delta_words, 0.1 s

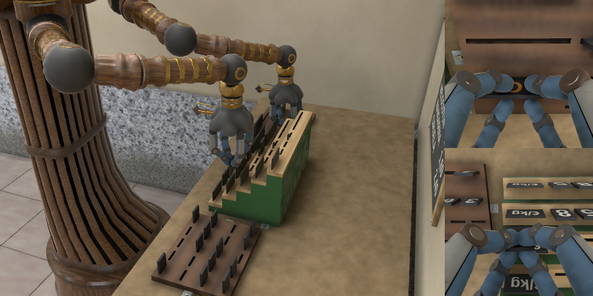R 17 697 1111, -1 100 0, 92 1 40, 6, tips 0 -13 177, 12 -1 176, -1 13 176, -13 2 176. L 243 820 1564, 6 100 -2, -40 5 92, 27, tips 0 24 178, 23 0 179, 0 -23 179, -24 0 178. Base. Camera 880, -1 51 86, 100 1 0

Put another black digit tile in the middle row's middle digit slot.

R right 32 up 5 away 42 tipaway 0 close 6t500514491i483506488m503480487r519492487 L right 0 open 1t500500500i500500499m500500500r500500500 B500500500
